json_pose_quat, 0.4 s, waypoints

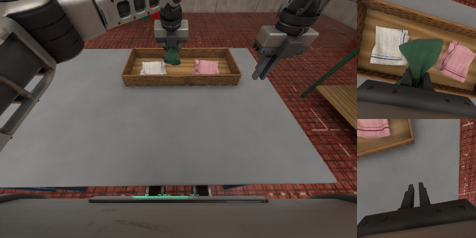R 433 -253 943, 1 0 -100, 1 -100 0, 13. L 616 24 911, 30 1 -95, 2 -100 0, 18. Base. Head 0 56. Camera 111 0 1173, 56 0 -83, 0 -100 0
{"right": {"position": [0.433, -0.253, 0.943], "rotation": [0.000, -1.000, -0.006, -0.003], "gripper": 0.013}, "left": {"position": [0.616, 0.024, 0.911], "rotation": [0.002, -0.988, -0.012, -0.153], "gripper": 0.018}, "base": [0.000, 0.000, 0.000], "head": [0.000, 0.977]}

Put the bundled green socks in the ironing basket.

{"left": {"position": [0.634, -0.008, 0.836], "rotation": [0.001, -0.988, -0.011, -0.155], "gripper": 0.016}, "head": [0.000, 0.975]}
